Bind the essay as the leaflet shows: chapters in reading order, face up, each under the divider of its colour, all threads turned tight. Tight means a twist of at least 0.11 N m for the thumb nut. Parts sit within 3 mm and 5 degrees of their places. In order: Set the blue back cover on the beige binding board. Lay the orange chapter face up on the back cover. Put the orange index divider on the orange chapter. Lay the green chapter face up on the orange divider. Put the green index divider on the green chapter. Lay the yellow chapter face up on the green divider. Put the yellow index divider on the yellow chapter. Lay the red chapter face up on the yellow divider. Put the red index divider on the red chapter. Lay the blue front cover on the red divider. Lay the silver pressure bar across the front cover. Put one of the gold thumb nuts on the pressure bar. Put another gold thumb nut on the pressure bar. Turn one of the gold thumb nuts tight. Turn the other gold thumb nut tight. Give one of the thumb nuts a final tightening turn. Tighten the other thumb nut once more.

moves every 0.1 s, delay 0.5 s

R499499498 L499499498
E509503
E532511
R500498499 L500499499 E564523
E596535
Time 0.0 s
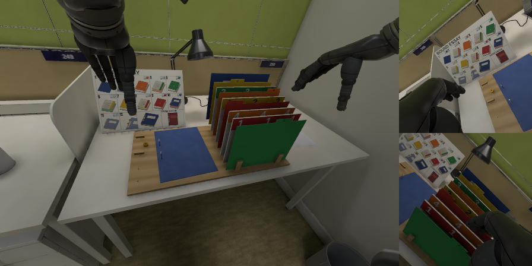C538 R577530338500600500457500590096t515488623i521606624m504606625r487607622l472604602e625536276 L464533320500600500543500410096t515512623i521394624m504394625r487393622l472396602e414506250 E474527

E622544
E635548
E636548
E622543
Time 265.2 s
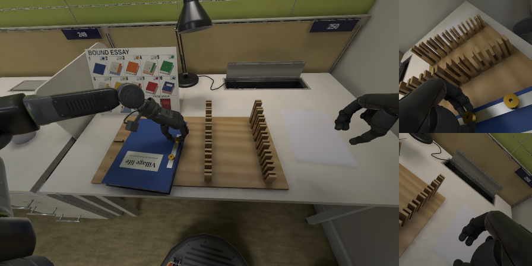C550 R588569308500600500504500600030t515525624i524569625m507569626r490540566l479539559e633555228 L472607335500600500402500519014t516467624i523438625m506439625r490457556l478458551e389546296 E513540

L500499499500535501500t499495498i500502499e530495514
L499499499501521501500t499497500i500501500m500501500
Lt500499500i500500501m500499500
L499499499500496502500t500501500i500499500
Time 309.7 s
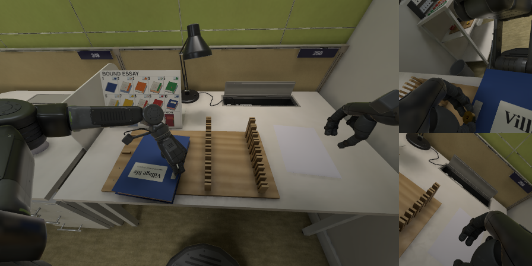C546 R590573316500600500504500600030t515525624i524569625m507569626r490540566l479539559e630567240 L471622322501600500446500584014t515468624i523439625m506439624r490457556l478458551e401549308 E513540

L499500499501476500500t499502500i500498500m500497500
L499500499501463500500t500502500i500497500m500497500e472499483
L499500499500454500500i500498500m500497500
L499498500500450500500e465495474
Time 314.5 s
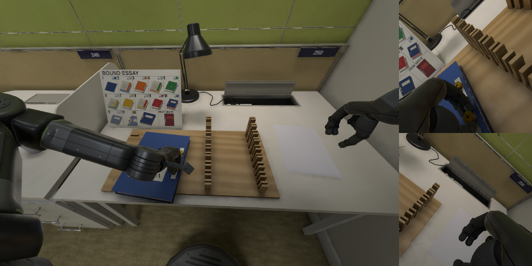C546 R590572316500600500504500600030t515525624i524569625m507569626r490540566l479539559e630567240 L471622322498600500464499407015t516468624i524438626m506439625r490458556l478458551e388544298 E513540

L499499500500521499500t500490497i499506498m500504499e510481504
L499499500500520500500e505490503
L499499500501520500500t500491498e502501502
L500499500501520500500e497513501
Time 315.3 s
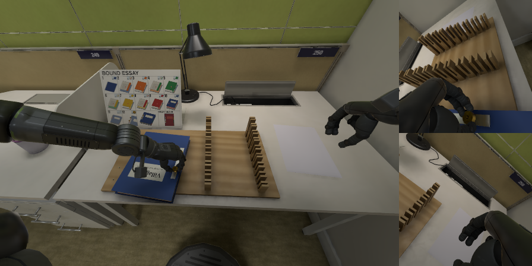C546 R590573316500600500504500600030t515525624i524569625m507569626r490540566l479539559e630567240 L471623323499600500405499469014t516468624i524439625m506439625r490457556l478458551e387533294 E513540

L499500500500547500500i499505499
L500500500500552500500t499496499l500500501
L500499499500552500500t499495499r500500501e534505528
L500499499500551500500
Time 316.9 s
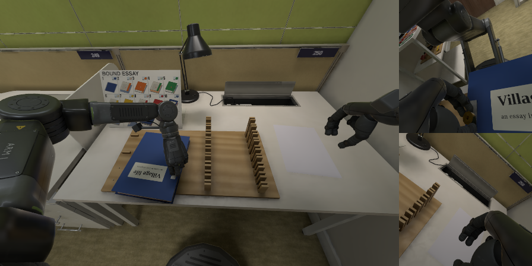C546 R590572316500600500504500600030t515525624i524569625m507569626r490540566l479539559e630567240 L471623322500600500455500589019t515472625i524437625m506437624r490457557l478458552e402550309 E513540

L500499499501459500500r500502506l501503504
L500499500501463500500l501501503
L500499499500468499500
L500499498500471499500r500500502l500500502
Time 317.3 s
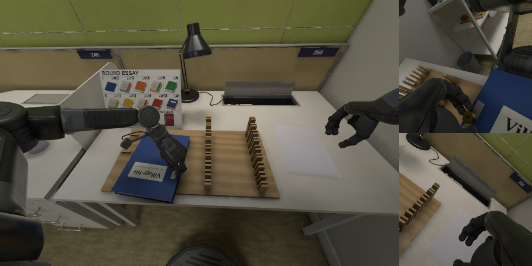C546 R590572316500600500504500600030t515525624i524569625m507569626r490540566l479539559e630567240 L471623322499600500411499546025t515474625i523433626m506434624r490458558l478458553e388548298 E513540

L500499498500471500500
L500499499500471500500
L500499500500470500500
L500499500500468500500
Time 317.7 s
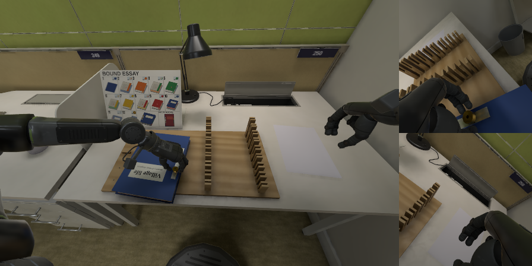C546 R590573316500600500504500600030t515525624i524569625m507569626r490540566l479539559e630567240 L471623323499600500401499483027t515474624i523432626m506433625r490460565l479461558e382545292 E513540

L500499500501464500500
L500499500501459500500
L501499500501454500500e526509528
L501499500500450500500
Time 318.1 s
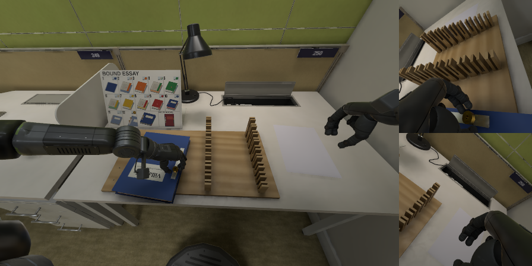C546 R590573316500600500504500600030t515525624i524569625m507569626r490540566l479539559e630567240 L471623322499600499417499444027t515474624i523432626m506433625r490460566l478461559e380547290 E513540

L500499501500449500500
L500499500500449501500e549511535
L500500499500449501500
L500500499500449501500t500498500i500502500m500501500e551501527
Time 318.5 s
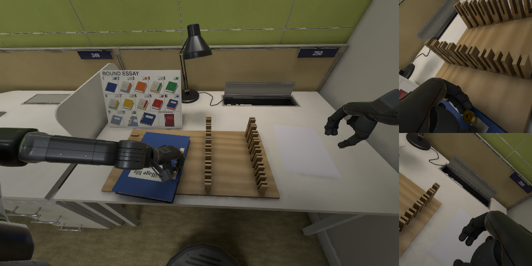C546 R590572316500600500504500600030t515525624i524569625m507569626r490540566l479539559e630567240 L471623322500600500462500407027t515474624i523432626m506433625r490460566l478461559e386552296 E513540

L499500498499449501500t500497500e550483523
L499498499499449502500t500492498i500504499m500504499r500500498l501499499e547468519
L499498499499457501500t500497500i500504500m500503500r501500500l501500500e537470511
L499498499499467501500t500499500i500501500m500501500r501500500e524479506
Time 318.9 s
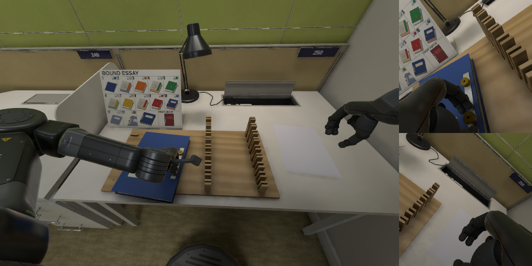C546 R590572316500600500504500600030t515525624i524569625m507569626r490540566l479539559e630567240 L471623323501600500536500407027t515474624i523432626m506433625r490460566l478461559e404557310 E513540

L499498500499480501500t501494499i500503499m500502499r500500499l500500499
Lt502486496i499507498m500506498r499500497l500500497
Lt502483495i499508498m500507497
L498499499500500500500r500500497l501500497
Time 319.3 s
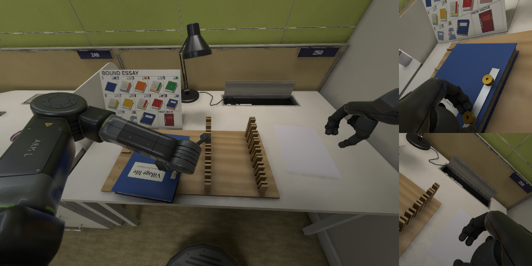C546 R590572315500600500504500600030t515525624i524569625m507569626r490540566l479539559e629567240 L471622322500600501584500446019t515470624i523435625m506435625r490460565l479461559e422547317 E513540

Li499507498m500505498r500500497
Ll501499498
L499499500500508500500t502486496i499506498m500504499r500500497l500499498
L499499500500520500500t502487496l500500498
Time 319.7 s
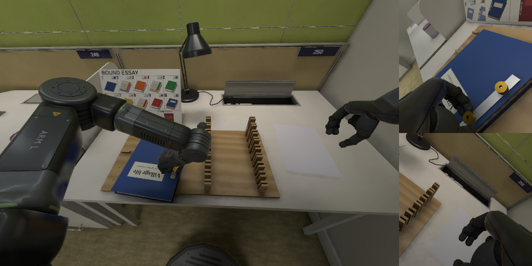C546 R589572315500600500504500600030t515525624i524569625m507569626r490540566l479539559e629567240 L471622322500600500595500468015t515468624i523438625m506438624r490460564l479461557e425545318 E513540

L498499500500533500500t502490498i500504499m500502500r500499497l500500498e488490496
L498500500500544499500t501493498i500503499m500501500l500499498
L499500500500549499500t501492498e473486489
L499500500500550500500r500499499
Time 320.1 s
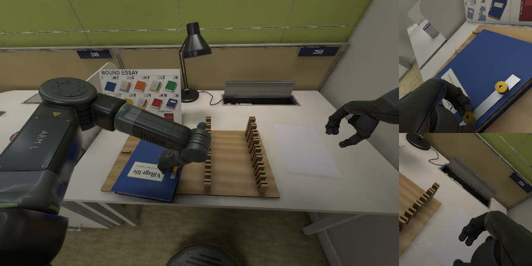C546 R589572315500600500504500600030t515525624i524569625m507569626r490540566l479539559e629567240 L471622322499600500592501461014t514468624i523439625m506439624r490460560l479460554e424545318 E513540

L499500499500551500500t501491497l500499499e454498480
L499500499500551500500e442512472
L499499499500552499500i499504499r499499499e437519462
L499499500500551499500t500490498i499505499m500502499
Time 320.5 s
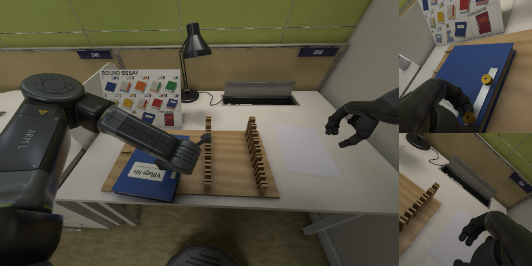C546 R590572316500600500504500600030t515525624i524569625m507569626r490540566l479539559e629567240 L471622323500600500557500418015t515469624i524439625m506439624r490459557l479459551e416541315 E513540

L499499500500550499500t500488497i499506499m500504499r500498499
L499500499500548499500t500489497i499506498
L500500500500541499500i499507498
Re500501500 L500499500500531499500t499492498i499505499m500503499e497484494
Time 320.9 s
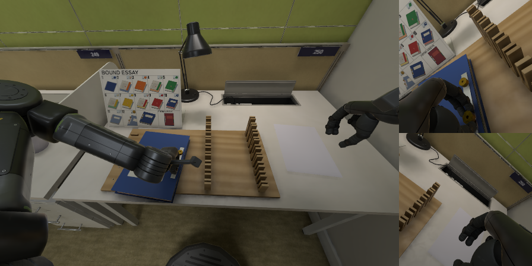C546 R590572316500600500504500600030t515525624i524569625m507569626r490540566l479539559e630567240 L471623322499600499476499403014t516468624i524438625m506439625r490458556l478458551e395543304 E513540

L500499500500524499500t499493498
L500499499500521499500t499494498m500502499
L500499499500520500500t499495499i499503499m500501500r499500501l500500501e510480505
L500500500500521500500t499496499i499502499r500501501e510488506
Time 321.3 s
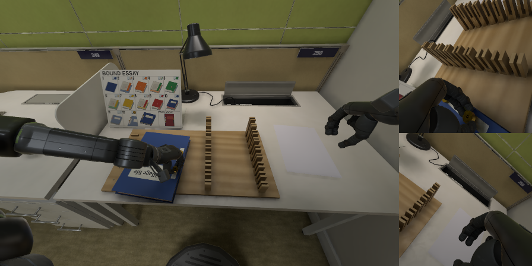C546 R590572316500600500504500600030t515525624i524569625m507569626r490540566l479539559e630567240 L471623322499600500426499433013t516467624i524438625m506439625r490457556l478458550e383541293 E513540

L500500501500521500500r500501502l501501502e502504503
Re501498499 L500499500500520500500m500501499r500501502l501501502
Re501497497 L499499500500521500500t499496499r500501502e493525499
L499499499500521500500t499495499l500500501e494528500
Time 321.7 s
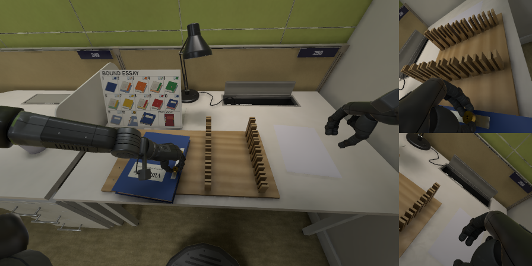C546 R590572316500600500504500600030t515525624i524569625m507569626r490540566l479539559e630567240 L471623322499600500407499464015t515468624i524438625m506438625r490457556l478458551e386533293 E513540

L499500499500529500500t499494498i500503499e498532504
L500499500500542500500t499494498i500504499
L500499500500549500500t500494498m500502499r500499499l500500499
L500499499500552500500t500493498i499505499m500504499r500499498
